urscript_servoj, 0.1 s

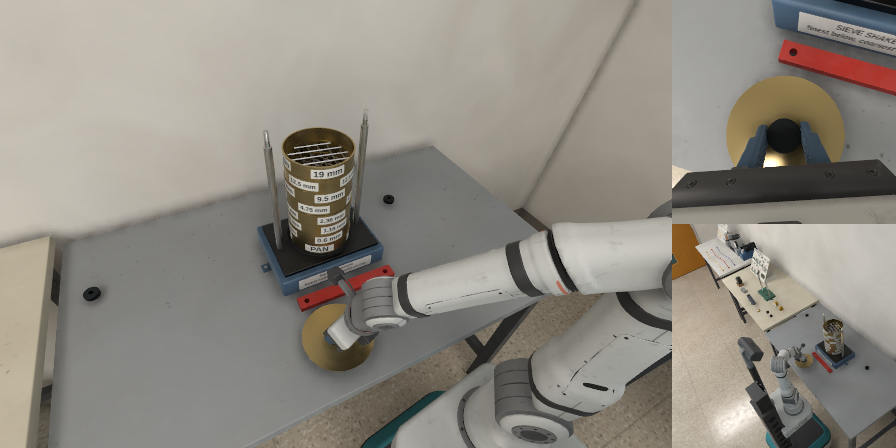R joints -41 -7 141 -24 26 46, 360 209 815, 39 10 -92, 26 -97 0, 39. Torso joints 278. Base. Camera 68 422 1489, 59 -40 -70, -53 -85 3
servoj([-0.7157, -0.1154, 2.4556, -0.4110, 0.4607, 0.7942])
rq_move(165)
set_torso([0.278])
set_base([0.000, 0.000, 0.0000])

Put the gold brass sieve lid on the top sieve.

servoj([-0.7187, -0.1388, 2.4348, -0.3811, 0.5022, 0.7623])
rq_move(209)
